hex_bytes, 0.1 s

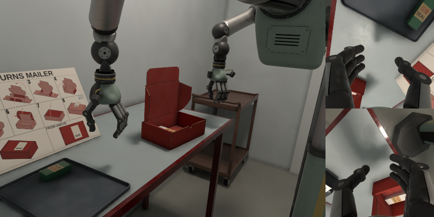R 273 267 1171, 1 100 0, 45 0 -89, 43, tips 0 -31 145, 23 29 147, 0 29 147, -23 29 147. L -160 282 718, 0 100 3, -99 -1 16, 66, tips 0 43 145, 23 -41 146, 0 -41 147, -23 -41 147. Base. Camera 407, 2 28 96, 100 -6 0

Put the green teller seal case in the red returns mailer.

800800800800800800A8B8008008008008008008008008008008008008D08C580C80B8078CD78C800800800800800800800800800800800800800800800
